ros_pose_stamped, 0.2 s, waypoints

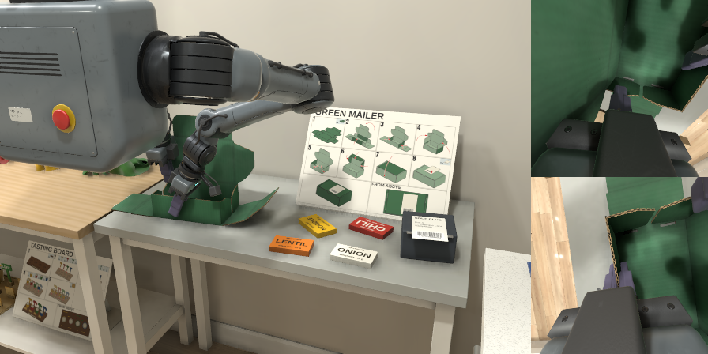R 363 55 31, -2 44 -90, 100 5 0, 7. L 463 133 81, 24 1 -97, -97 -4 -24, 0. Base. Camera -689 -658 616, 86 36 -37, 37 -93 -3
right_pose: {position: {x: 0.3634, y: 0.0551, z: 0.0314}, orientation: {x: -0.672, y: -0.705, z: -0.158, w: 0.163}}
right_gripper: {position: 0.0069}
left_pose: {position: {x: 0.4628, y: 0.1334, z: 0.0812}, orientation: {x: -0.718, y: 0.686, z: -0.082, w: 0.086}}
left_gripper: {position: 0.0000}
base: {forward: 0.0000, left: 0.0000, turn_left: 0.000}

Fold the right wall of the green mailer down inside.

right_pose: {position: {x: 0.3644, y: 0.0551, z: 0.0313}, orientation: {x: -0.675, y: -0.702, z: -0.158, w: 0.163}}
right_gripper: {position: 0.0000}
left_pose: {position: {x: 0.4531, y: 0.1330, z: 0.0770}, orientation: {x: -0.723, y: 0.691, z: -0.002, w: 0.001}}
base: {forward: 0.0001, left: 0.0000, turn_left: -0.001}
